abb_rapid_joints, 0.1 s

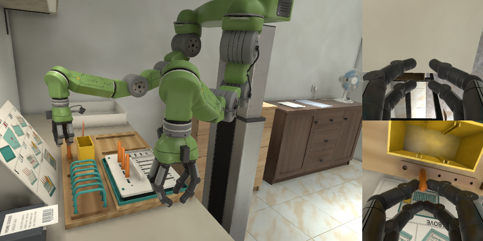R joints -8 39 20 44 134 129 37, 649 -113 889, 0 0 -100, -26 97 0, 7, tips 19 -10 146, 18 12 146, -18 6 146, -18 -4 146. L joints 36 -8 81 41 64 -152 27, 437 460 956, 0 0 -100, -100 1 0, 18, tips 18 16 146, 18 -17 147, -18 -17 147, -18 17 147. Torso joints 712. Base. Camera 653 882 1274, -45 -85 -28, -89 45 7
T_ROB_R: MoveAbsJ [-8.3,38.6,19.8,44.5,133.9,128.7,37.2], vmax, fine, tool0;
T_ROB_R: g_MoveTo 6.6;
T_ROB_R: Set_thumb [18.6,-10.5,146.0];
T_ROB_R: Set_index [18.4,12.1,145.9];
T_ROB_R: Set_middle [-18.4,6.2,145.8];
T_ROB_R: Set_ring [-18.4,-4.4,146.0];
T_ROB_L: MoveAbsJ [36.5,-8.0,81.0,41.3,63.7,-152.1,26.7], vmax, fine, tool0;
T_ROB_L: g_MoveTo 17.5;
T_ROB_L: Set_thumb [18.5,16.4,146.3];
T_ROB_L: Set_index [18.4,-17.1,146.8];
T_ROB_L: Set_middle [-18.4,-16.8,146.8];
T_ROB_L: Set_ring [-18.4,16.7,146.5];
Set_torso [711.6];
Set_base [0.0,0.0,0.0];

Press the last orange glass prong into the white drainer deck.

T_ROB_R: MoveAbsJ [-8.4,38.4,20.9,44.5,132.9,130.3,36.2], vmax, fine, tool0;
T_ROB_R: g_MoveTo 0.0;
T_ROB_R: Set_thumb [18.6,2.3,140.5];
T_ROB_R: Set_index [18.4,-6.9,137.3];
T_ROB_R: Set_middle [-18.4,-12.2,136.2];
T_ROB_R: Set_ring [-18.4,14.9,135.4];
T_ROB_L: g_MoveTo 17.4;
T_ROB_L: Set_thumb [18.5,16.3,146.3];
T_ROB_L: Set_index [18.4,-17.0,146.8];
T_ROB_L: Set_middle [-18.4,-16.7,146.9];
T_ROB_L: Set_ring [-18.4,16.4,146.5];
